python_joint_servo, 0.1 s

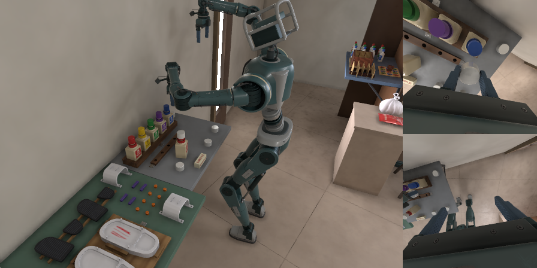R joints 141 27 -128 65 -47 101 -153, 505 -237 463, 0 0 -100, 0 -100 0, 110. L joints 83 28 -78 83 -97 98 -110, 523 125 189, 0 0 -100, 27 -96 0, 43. Torso joints 414. Base. Camera -225 1368 985, 34 -74 -58, -91 -42 1
right.servo_j([2.460, 0.473, -2.236, 1.137, -0.815, 1.761, -2.672])
right.gripper.move(0.110)
left.servo_j([1.449, 0.483, -1.361, 1.451, -1.700, 1.706, -1.915])
left.gripper.move(0.043)
torso.move(0.414)
base.move(0.000, 0.000, 0.000)

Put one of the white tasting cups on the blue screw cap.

left.servo_j([1.484, 0.430, -1.363, 1.272, -1.710, 1.703, -2.040])
left.gripper.move(0.039)
